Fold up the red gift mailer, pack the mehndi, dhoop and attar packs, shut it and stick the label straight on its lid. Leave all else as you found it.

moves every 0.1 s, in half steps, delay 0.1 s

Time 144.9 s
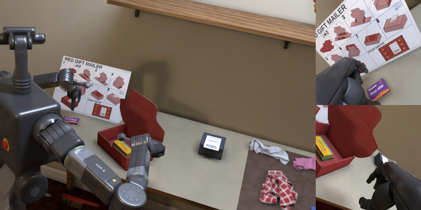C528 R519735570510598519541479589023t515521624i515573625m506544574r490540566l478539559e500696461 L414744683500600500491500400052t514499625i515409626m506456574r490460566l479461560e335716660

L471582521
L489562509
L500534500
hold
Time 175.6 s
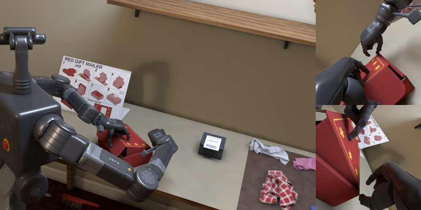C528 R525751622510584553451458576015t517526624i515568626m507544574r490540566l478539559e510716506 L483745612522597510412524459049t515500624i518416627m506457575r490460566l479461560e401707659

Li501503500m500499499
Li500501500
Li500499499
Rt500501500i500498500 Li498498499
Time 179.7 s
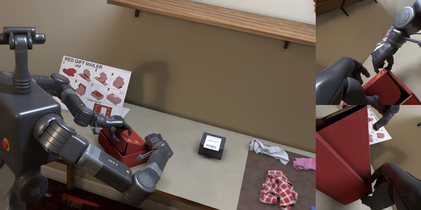C528 R521759622511584553453457578010t515529624i515565625m507544575r490540566l479539560e508719506 L487738612544588519420548465031t516486625i515424626m506457574r490460566l478461560e399706660

R497502499 Lt499494499
L502504503t500494499
L503504505502498496500t500494500
Ri500499499 L506504506
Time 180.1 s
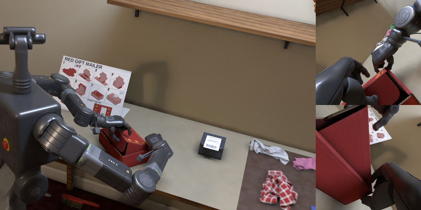C528 R521759622511584553453457578010t515529624i515565626m507544575r490540566l479539560e508719506 L487738613545587519420548465030t514485624i515424626m506457574r490460566l478461560e399706659

Rt502500500 L506504506t501493500
hold
Lt502492500
Rt501506499i501495499m500500499r500500499l500500499
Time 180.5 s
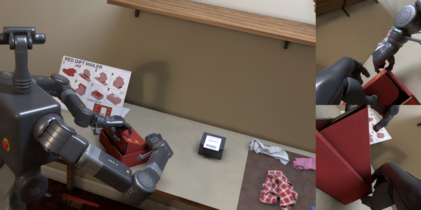C528 R521759622512584553454457578010t515529624i515564625m507544575r490540566l479539560e508719506 L487738613545587520421550465029t513484624i515424626m506457574r490460566l478461560e399707659

Rt501512497i502490497m500500497r500500497l500500497 Lt502492499
Rt502516495i503486496
Rt502513496i502489497m500500497r500500497l501501497 Lt503492499
Rt502509497i501493498m500500497r500500497
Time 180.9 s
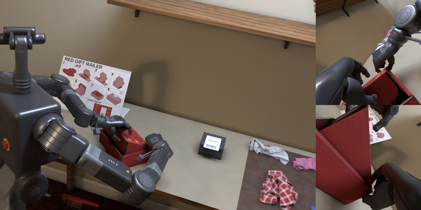C528 R522759622512584553454457578000t514536622i517558623m507544572r490540563l479539557e508719506 L487738613545587520421550465028t514483624i515424626m506457574r490460566l478461560e399707659

Rt502504499i500496499m500500497r500500497l501501498
Rt502499501i500500501m500500497r500500497l500500498
Rt502498501i500502501m500500497r500500497l500500498 L504506502498500501500t503493500
Rt502497501i500503501m500500497r500501498l500501498 L504512502499500506500
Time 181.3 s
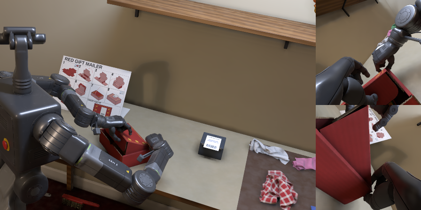C528 R522759622512584553454457578000t514536622i516558624m507544568r490540560l479540554e508719506 L487738613545587520421549465027t514482624i515424626m506457574r490460566l478461560e399707659

Rt502500501l500501500 L505514504496498509500t504494500
Rt502500501i500502501m499500501r500501501l500500501 L507514503496498509500
Rm499500503r500500502l500499502 L507514503495500510500
Rt502500500m500500503r500500503l500499503 L504514502495500510500t502496500
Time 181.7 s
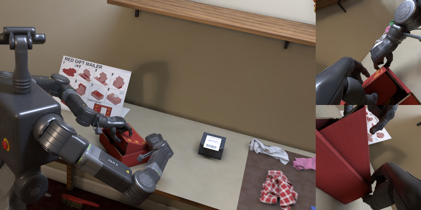C528 R522759622512584553454457578004t513533624i516560625m506544567r490541559l479541554e508719506 L488741613539590518418543463026t516481624i515424626m506457574r490460566l478461560e400706659

Ri500501500m500500503r500500503 L504514502495500510500
Rm500500503l501500502 L503514501496500509500
Ri500502500r500500502 L501514502497500507500t500496499
Rm500500502l500500501 L498516501t500496499
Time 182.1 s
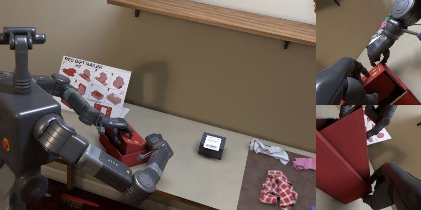C528 R522759622512584553454457578005t514532624i516561625m506544571r490541563l479540557e508719506 L488743613532594515414535462027t517482625i515424626m506457574r490460566l478461560e401706659

Rt502500500 L498516501
Rl500499501 L497518499t499495499e500502500
Rr500500501 L497518499501500497500i500501500
L496518500501500494500
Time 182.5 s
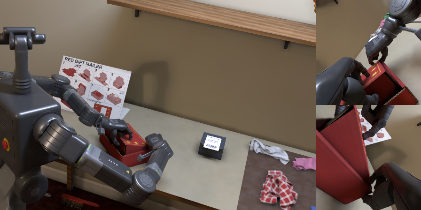C528 R522759622512584553454457578006t514532624i516562625m506543572r491541564l479539558e508719506 L487745613533593514415536462030t516484624i515423625m506457574r490460566l478461560e400707659

Rm500500501 L496516500t499493499
L498510501502498499500i500502500
Lt498492499i500503500
hold
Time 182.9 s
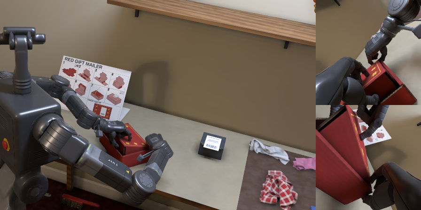C528 R522759622512584553454457578006t514532624i516562625m506543573r491541564l479539558e508719506 L487746612536592516416539462030t516484624i515422625m506457574r490460566l478461560e400708658

L500508504499500503500t498494500i500501500
L491508501496504509500t498500500i500495500
L477510498493510519500t498507500i501488500
L475508497490510525500t498511500i501485500
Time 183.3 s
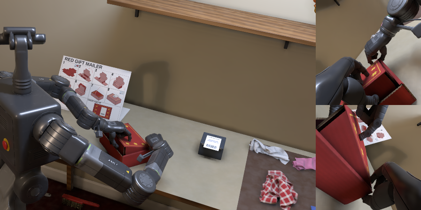C528 R522759622511584553454457578006t514532624i516562625m506543573r491541564l479539558e508719506 L486747612532594514414535464034t515486625i514418625m506457574r490460566l478461560e399707659

L483504496487504529500t500511500i501488500
L491506496490500525500t501507500i501493500
L495510496494500518500
L493518497496500509500e506494499
